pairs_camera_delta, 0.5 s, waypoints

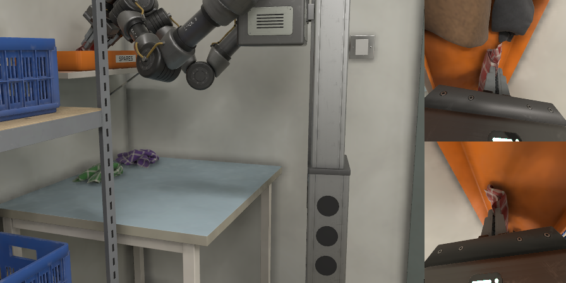R -379 -338 1735, -72 68 12, 67 73 -10, 3. L -416 -324 1628, -62 63 47, -67 -73 10, 3. Base. Camera 1236, -1 -98 -18

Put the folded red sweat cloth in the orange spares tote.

R: position x=+24 y=+31 z=-4 rotation rx=-0.9 ry=+0.7 rz=-3.1 grip=-3 | L: position x=+24 y=+30 z=-4 rotation rx=-0.9 ry=+0.6 rz=-2.9 grip=-3
